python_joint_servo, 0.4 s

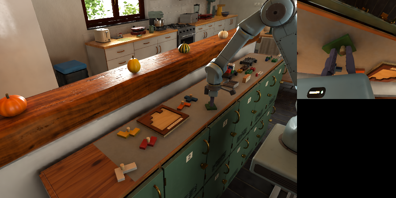R joints -18 24 -12 125 1 37 -42, 458 53 30, 1 1 -100, -50 87 0, 25. Torso joints 541. Camera 55 873 541, 65 -60 -47, -70 -71 -6
arm.servo_j([-0.306, 0.422, -0.217, 2.177, 0.018, 0.641, -0.732])
arm.gripper.move(0.025)
torso.move(0.541)

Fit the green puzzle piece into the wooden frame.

arm.servo_j([-0.306, 0.424, -0.216, 2.178, 0.020, 0.637, -0.732])
arm.gripper.move(0.012)
